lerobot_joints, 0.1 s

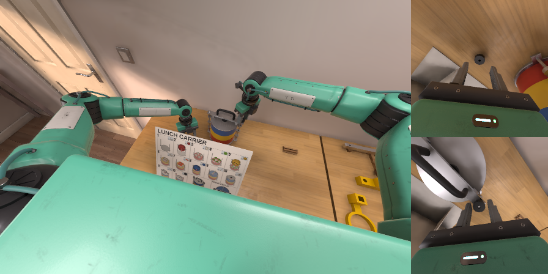R joints 85 22 -99 88 -95 79 -163, 611 -54 201, 0 0 -100, 77 -64 0, 36. L joints 65 44 -95 94 82 -70 88, 525 215 51, -17 -12 -98, 60 -80 -1, 50. Torso joints 843. Base. Camera 125 18 740, 52 13 -84, 25 -97 0
{"right_j1.pos": 85.1, "right_j2.pos": 21.9, "right_j3.pos": -99.5, "right_j4.pos": 88.4, "right_j5.pos": -94.6, "right_j6.pos": 78.5, "right_j7.pos": -163.2, "right_grip.pos": 33, "left_j1.pos": 64.9, "left_j2.pos": 43.6, "left_j3.pos": -95.1, "left_j4.pos": 94.2, "left_j5.pos": 81.8, "left_j6.pos": -69.9, "left_j7.pos": 87.7, "left_grip.pos": 46, "t1.pos": 842.9, "forward.pos": 0.0, "left.pos": 0.0, "turn_left.pos": 0.0}

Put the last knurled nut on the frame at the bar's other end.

{"right_j1.pos": 85.1, "right_j2.pos": 21.9, "right_j3.pos": -99.5, "right_j4.pos": 88.4, "right_j5.pos": -94.6, "right_j6.pos": 78.5, "right_j7.pos": -163.2, "right_grip.pos": 33, "left_j1.pos": 64.3, "left_j2.pos": 43.3, "left_j3.pos": -95.1, "left_j4.pos": 93.4, "left_j5.pos": 81.4, "left_j6.pos": -69.3, "left_j7.pos": 87.4, "left_grip.pos": 46, "t1.pos": 842.8, "forward.pos": 0.0, "left.pos": 0.1, "turn_left.pos": 0.0}
